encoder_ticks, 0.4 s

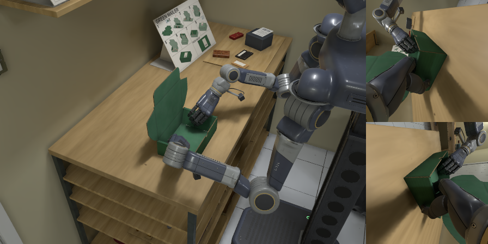R joints 29 31 -62 95 45 -65 -74, 498 7 854, 57 5 -82, -16 99 -5, 26, tips 16 29 123, 21 73 125, 4 67 125, -12 66 122, -27 68 109. L joints 62 29 -48 86 73 -87 -115, 497 239 847, 56 -16 -81, 16 98 -8, 3, tips 11 -42 121, 21 -61 124, 3 -59 126, -12 -59 121, -28 -60 109. Torso joints 567. Base. Camera 71 1046 1762, 33 -70 -64, -90 -43 0
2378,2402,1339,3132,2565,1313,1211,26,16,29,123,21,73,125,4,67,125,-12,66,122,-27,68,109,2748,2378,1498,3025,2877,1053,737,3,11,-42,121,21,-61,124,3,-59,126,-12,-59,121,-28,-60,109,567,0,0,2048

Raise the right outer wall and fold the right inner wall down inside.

2381,2402,1339,3134,2568,1311,1208,5,16,38,121,21,64,124,4,61,124,-12,63,122,-28,65,109,2747,2378,1501,3026,2876,1052,738,0,18,-63,112,20,-50,120,4,-50,122,-11,-56,120,-28,-58,108,566,0,0,2048
